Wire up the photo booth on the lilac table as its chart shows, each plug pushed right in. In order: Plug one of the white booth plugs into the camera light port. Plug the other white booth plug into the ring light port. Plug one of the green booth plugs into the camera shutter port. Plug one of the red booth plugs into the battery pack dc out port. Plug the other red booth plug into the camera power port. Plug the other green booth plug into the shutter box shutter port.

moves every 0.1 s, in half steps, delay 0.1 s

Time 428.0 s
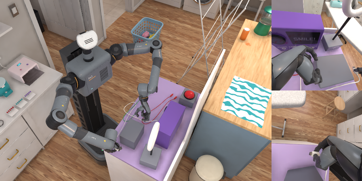C551 R477875421550578537427561470000t521543616i525564627m506544575r487540567e400771414 L514853469443571459418453532015t517476607i526432609m506456575r487460567e543781579

R568508482521488469500 L497508520501502504500
R571510491521486469500 L495506518501502504500
R569512500518486469500 L498506516
R568514510516486471500 L498506513503500503500
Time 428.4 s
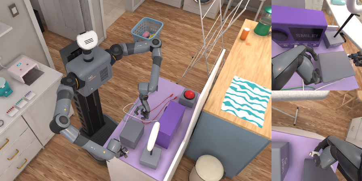C551 R492876417561559554445580475000t521543616i525564627m506544575r487540567e403781413 L513855474441570460419450533015t517476607i526432609m506456575r487460567e543782583

R560516520515486475500 L497506511
R549516525512488481500 L497506511
R528510518506492489500
R510502507 L500500503
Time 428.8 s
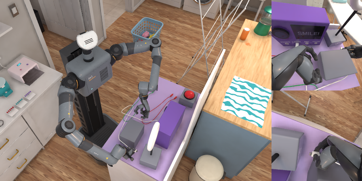C551 R505879420564541565463591480000t521543616i525564627m506544575r487540567e408793414 L513856476440570461420449532015t517476607i526432609m506456575r487460567e542782585

hold
hold
hold
R509504497501502499500
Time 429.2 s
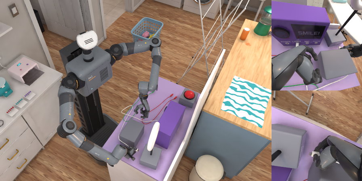C551 R506879421563539566464591480000t521543616i525564627m506544575r487540567e409794414 L513856477440570461420449532015t517476607i526432609m506456575r487460567e542782585

R516508493500504497500
R514508492500506497500
R513508493500506497500
R511508495500506497500
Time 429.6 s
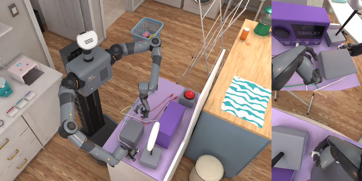C551 R509880420566538565465592481000t521543616i525564627m506544575r487540567e410796414 L513856477440570461420449532015t517476607i526432609m506456575r487460567e542782585

R511508495500506497500
R509508495500506497500
R506506497500504497500
R504504499500502497500
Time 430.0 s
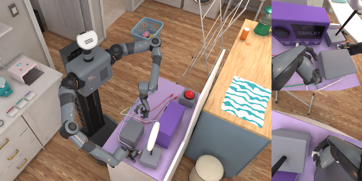C551 R511882419569537562466593483000t521543616i525564627m506544575r487540567e411798415 L513856477440570461420449532015t517476607i526432609m506456575r487460567e542782585

hold
R500500500
hold
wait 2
R501500499499500501500
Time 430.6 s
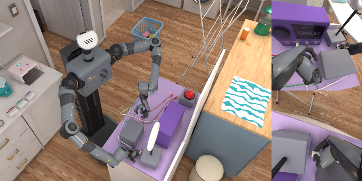C551 R512883418570536561467593483000t521543616i525564627m506544575r487540567e411798415 L513856477440570461420449532015t517476607i526432609m506456575r487460567e542782585

R503500497499502501500
R506500497
R506500497
R506500497
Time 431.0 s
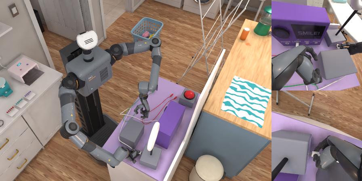C551 R512883418571537561467593483000t521543616i525564627m506544575r487540567e412798415 L513856477440570461420449532015t517476607i526432609m506456575r487460567e542782585

R506500497
R507498499
R507498499
hold
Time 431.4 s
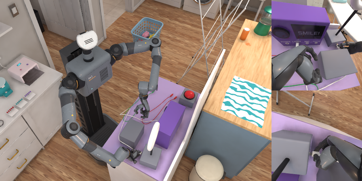C551 R513883417571537561466593483000t521544616i525564627m506544575r487540567e413799415 L513856477440570461420449532015t517476607i526432609m506456575r487460567e542782585

hold
hold
R504498499498494504500
R504496496498490510500
R506496495500488511500
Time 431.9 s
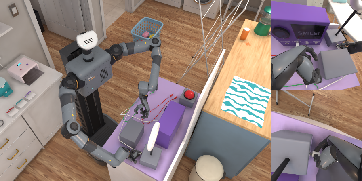C551 R513883417569538562465592482000t521544616i525564627m506544575r487540567e414799415 L512856477440570461420449532015t517476607i526432609m506456575r487460567e542782585

R506496495501490510500
R506496495504494504500
R506498497507498499500
R506498497496500501500
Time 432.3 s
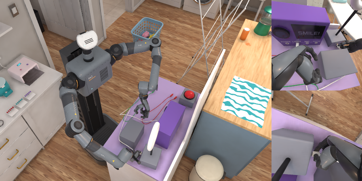C551 R514882417562541567461590481000t520544615i525564627m506544575r487540567e419799417 L513856477440570461420449532015t517476607i526432609m506456575r487460567e542782585

R506496500486500505500
R506498500491500503500
R506500497503500497500
R506498497506500497500 L500500500501500501500
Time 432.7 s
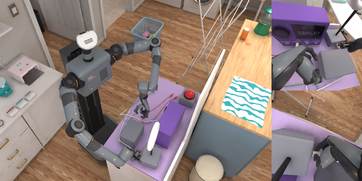C551 R514882417561545565459588477000t520545615i525564627m506544575r487540567e420797417 L513856477440570461420449532015t517476607i526432609m506456575r487460567e542782585

hold
L501500499
hold
hold
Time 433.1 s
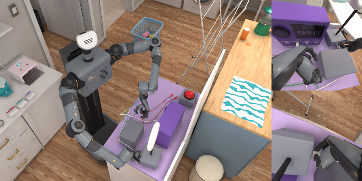C551 R514882417561543566460589479000t520545615i525564627m506544575r487540567e420798417 L512856477440570461420448532015t517476607i526432609m506456575r487460567e542782585

hold
hold
hold
hold
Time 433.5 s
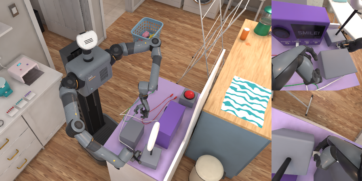C551 R514882417561543566460589479000t520545615i525564627m506544575r487540567e420798417 L512856477440569461420449532015t517476607i526432609m506456575r487460567e542782585

hold
hold
hold
L505488485503500494500
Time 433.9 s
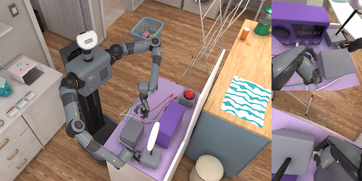C551 R514882417561543566460589479000t520545615i525564627m506544575r487540567e420798417 L512856477440569461420449532015t517476607i526432609m506456575r487460567e542782585

L508476468507502487500
L506472451512502481500e510484432
L503472439515502475500e508480410
L499474429516502471500e503484395
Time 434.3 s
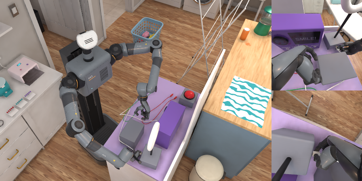C551 R514882417561543566460589479000t520545615i525564627m506544575r487540567e420798417 L514851469447578467415456530015t517476607i526432609m506456575r487460567e544780577

L495480422516500471500e492482381
L494486421516498471500e482482379
L494488423516498468500
L492496428515498466500
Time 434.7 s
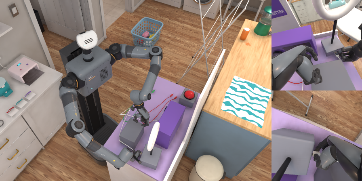C551 R514882417561543566460589479000t520545615i525564627m506544575r487540567e420798417 L514848452466591478407472525015t517476607i526432609m506456575r487460567e543776552

R504500499 L493502429512496466500
L499508432511496468500
L506516434509498466500
L522532436507498466500
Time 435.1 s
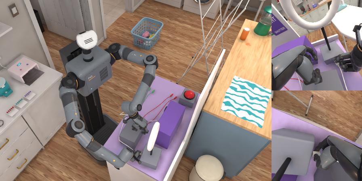C551 R514882417561543566460589479000t520545615i525564627m506544575r487540567e420798417 L514849437490599487403493521015t517476607i526432609m506456575r487460567e533774529

L536548439504500469500
L552556448501502475500
L565558458498504480500
L573550469493506487500
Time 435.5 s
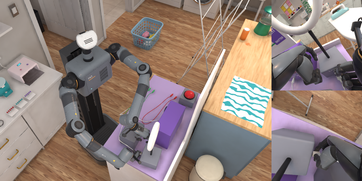C551 R514882417561543566460589479000t520545615i525564627m506544575r487540567e420798417 L522857426510599491403511521015t517476607i526432609m506456575r487460567e522779514

L573542475490508490500
L563532479493510490500
L547526483496512490500
L526514489
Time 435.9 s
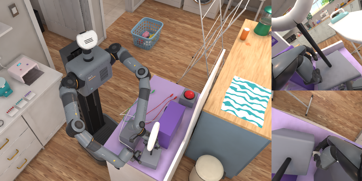C551 R514882417561543566460589479000t520545615i525564627m506544575r487540567e420798417 L537867419519597486406522527015t517476607i526432609m506456575r487460567e520785512

L510506499497502497500
hold
hold
hold
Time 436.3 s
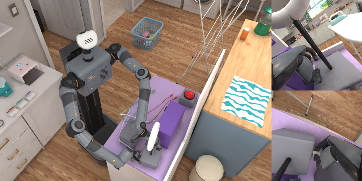C551 R514882417561543566460589479000t520545615i525564627m506544575r487540567e420798417 L540868419521596484407525529015t517476607i526432609m506456575r487460567e520786512

hold
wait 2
L503504500
hold
hold
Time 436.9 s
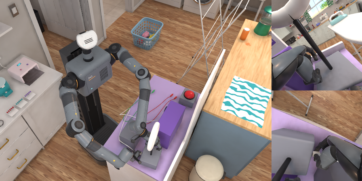C551 R514882417561543566460589479000t520545615i525564627m506544575r487540567e420798417 L540868419521596484407525529015t517476607i526432609m506456575r487460567e520787512

hold
L501502499
L501506499
L500508500
L500508500
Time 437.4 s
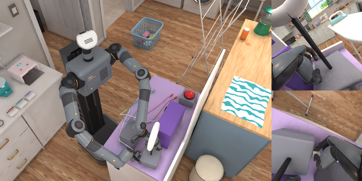C551 R514882417561543566460589479000t520545615i525564627m506544575r487540567e420798417 L540869418521596484407525529015t517476607i526432609m506456575r487460567e520787512

L500510500
L501510499
L501510499
L500510500
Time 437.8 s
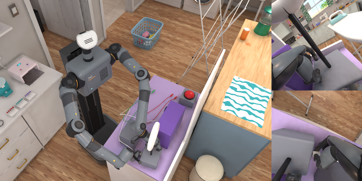C551 R514882417561543566460589479000t520545615i525564627m506544575r487540567e420798417 L540871418521596484407525529015t517476607i526432609m506456575r487460567e519788512

L500510500
L501510501
L501512501
L501512499
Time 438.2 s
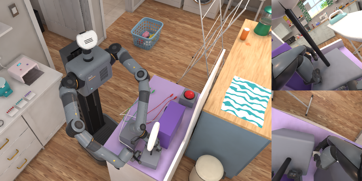C551 R514882417561543566460589479000t520545615i525564627m506544575r487540567e420798417 L540873419521596484407525529015t517476607i526432609m506456575r487460567e519790511

L501510499
L501512501
R501502499 L501500499
R501502499 L503500500
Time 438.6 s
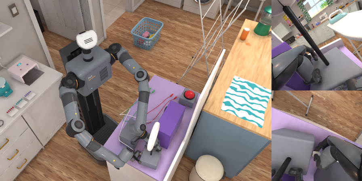C551 R514882417561543566460589479000t520545615i525564627m506544575r487540567e420798417 L539874419520597484407524529015t517475607i526432609m506456575r487460567e518791511

hold
hold
hold
hold
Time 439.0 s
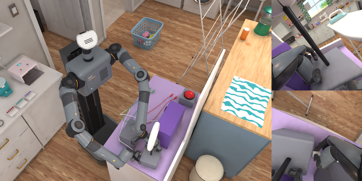C551 R514882417561543566460589479000t520545615i525564627m506544575r487540567e420798417 L540874418520597484407524529015t517476607i526432609m506456575r487460567e518790511

L501516499500500500500
L500528500
L501528501t501501501
L503528500
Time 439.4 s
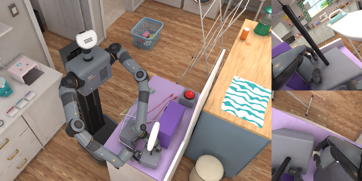C551 R514882417561543566460589479000t521545615i525564627m506544575r487540567e420798417 L539874419520597484407524528013t517474607i526432609m506456575r487460567e518791511

hold
Lt500503501
hold
R507502496504500499500 Lt500503502
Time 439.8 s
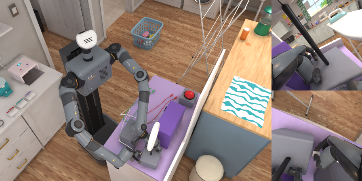C551 R514882417561543566460589479000t521545615i525564627m506544575r487540567e420798417 L539874418519597484407523529014t517475607i526432609m506456575r487460567e518791511

R509502495509500497500 Lt500503502
R509504492513500496500
R509504492514500495500 Lt500504502
R510502493510500496500
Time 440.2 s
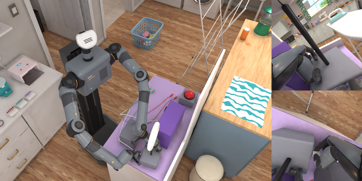C551 R514882417562537569462591485000t520545615i525564627m506544575r487540567e420801417 L539874418519597484407523529014t517474607i526432609m506456575r487460567e518791511

hold
R510502496494500503500
R509502497486500505500 Lt500505502
R509502497481500507500
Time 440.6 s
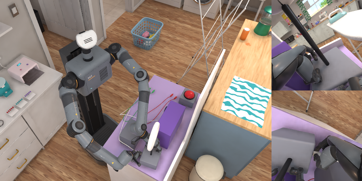C551 R514882417562537569462591485000t520545615i525565627m506544575r487540567e420802418 L540874418519597484407523529014t517475607i526432609m506456575r487460567e518791511

R509502497486500505500
R507502496499500501500
R506504495509500497500 Lt500505502
R506504495509498497500
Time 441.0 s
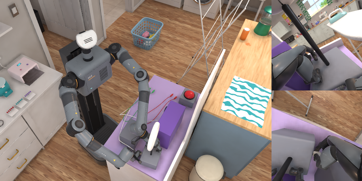C551 R515882417562543566460589480000t520546615i525565627m506544575r487540567e421798417 L540874419519597484407523529015t518475607i526432609m506456575r487460567e518791511

hold
R507502496501500499500
hold
Lt499505502
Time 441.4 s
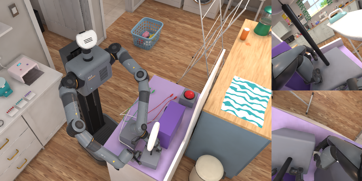C551 R515882417562540568461590482000t520546615i525565627m506544575r487540567e421800418 L540874418519597484407523529015t518476607i526432609m506456575r487460567e518791511

hold
hold
R507504496499500501500
R507504496496500501500
R507504496494500503500
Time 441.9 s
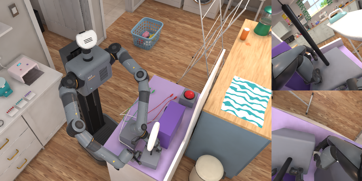C551 R515882417562540568461590482000t520546615i525565627m506544575r487540567e421800417 L540874418519597484407523529015t517476607i526432609m506456575r487460567e518791511

R507506496494500503500
R507506496503500500500
R506504495510500496500
R506504495506500497500
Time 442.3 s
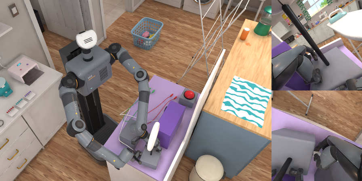C551 R515882417561542567460589480000t520546615i525565627m506544575r487540567e421799417 L540874418519597484407523529015t517476607i526432609m506456575r487460567e518791511

R506504495497500500500
R507504496496500501500
hold
hold
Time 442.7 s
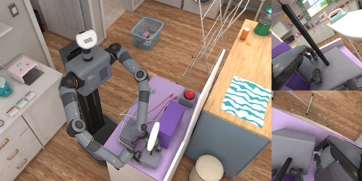C551 R515882417562541567461590481000t520546615i525565627m506544575r487540567e421800417 L540874418519597484407523529015t517476607i526432609m506456575r487460567e518791511

Rt509505504i499488497 Lt500505501
Rt513506503i499487496
Rt514506502
Rt513510497i499486496 Lt500504500
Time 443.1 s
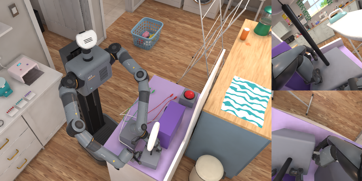C551 R514882416562541567461590481000t526542621i525564627m506544575r487540567e421800417 L540874418519597484407523529015t517476607i526432609m506456575r487460567e518791511

Rt507513494
Rt504514494i499486496 Lt499504500
Rt500515493i499485495 Lt499504500
hold
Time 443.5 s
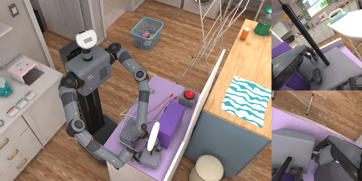C551 R514882417562541567461590480000t528543621i525565627m506544575r487540567e420799417 L540874419519597484407523528015t518476606i526432609m506456575r487460567e518791511

Lt499505500
hold
Lt499505501
Lt499506501
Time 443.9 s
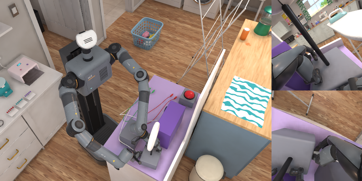C551 R515882416562541567461590481000t525544621i525565627m506544575r487540567e421800417 L540874418519597484407523528016t517476605i526432609m506456575r487460567e518791511

hold
hold
R509512492504500493500 Lt499506501
R512514489507500485500
R510514490506500480500 Lt499507500
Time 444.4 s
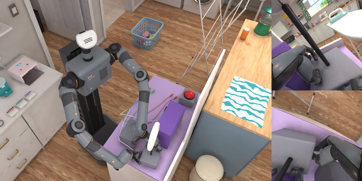C551 R515882416563537568465592482000t524544621i525565627m506544575r487540567e420801417 L540874418519597484407523528017t518477606i526432609m506456575r487460567e518791511

R509512492506500480500 Lt498507500
R507512493508500479500
R507510493506500480500 L497530500
R507508493505502487500
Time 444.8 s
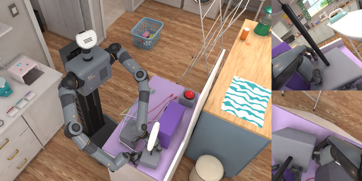C551 R515883416567524570479597487000t523544621i525565627m506544575r487540567e415806418 L540874418519597484407523528017t517477606i526432609m506456575r487460567e518791511

hold
hold
hold
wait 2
R512502492501500504500
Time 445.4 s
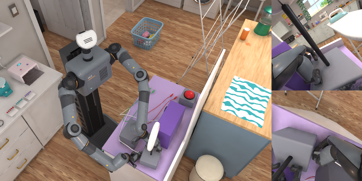C551 R515883416569521570482598488000t523544621i525565627m506544575r487540567e413809418 L540874418519597484407523528017t517477606i526432609m506456575r487460567e518791511

R514500492504500510500
R514498492505500511500
R514498492505500511500
Rt506513494
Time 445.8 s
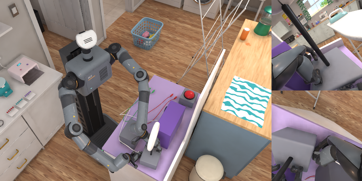C551 R515882416567523570477597490000t523544621i525565627m506544575r487540567e416808418 L540874418519597484407523528017t517477606i526432609m506456575r487460567e518791511

R510502493500502503500t507513494
R510502493t508513494
Rt509513494
hold
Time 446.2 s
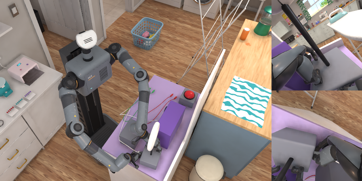C551 R515882416567525570473596492000t524544621i525565627m506544575r487540567e418807418 L540874418519597484407523528017t517477606i526432609m506456575r487460567e518791511

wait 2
Lt498507500
hold
Rt494483503i501511501
Rt490475503i501510500
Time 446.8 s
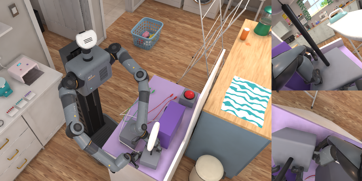C551 R515882416566525571473596492000t524544621i525565627m506544575r487540567e418807418 L540874418519597484407523528017t517478606i526432609m506456575r487460567e518791511

Rt489474503
Rt492472501i501508499
Rt500479500i501508500
Rt508489501
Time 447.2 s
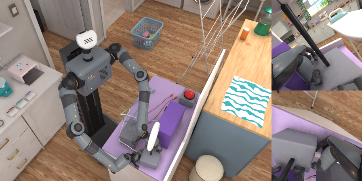C551 R516882415567525570473596492023t513520624i526574626m506544575r487540567e418807419 L540874418518597484407522528018t517478606i526432609m506456575r487460567e518791511

Rt507496500i500503501
Rt503500500i500498501
Rt499501500i500494501
Rt498500500i499493501
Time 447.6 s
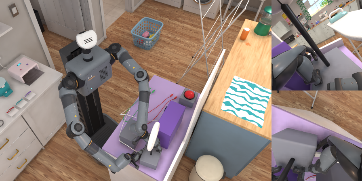C551 R516882415567525570473596492035t519509624i526576627m506544575r487540567e418807419 L540874418518597484407522528018t517478606i526432609m506456575r487460567e518791511

Ri499492500
hold
Ri500497499
R499500501501498499500i501503499
R481496507i501508499
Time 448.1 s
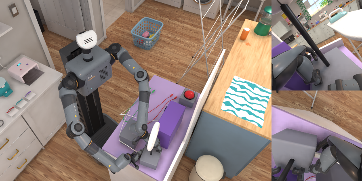C551 R516882415567525570473596492034t517509624i526573628m506544575r487540567e418807419 L540874418518597484407522528018t517478606i526432609m506456575r487460567e518791511

R462498506i501508499 Lt499506500
R450502500i500503499
R460504496i500499499
R483504497i500498499
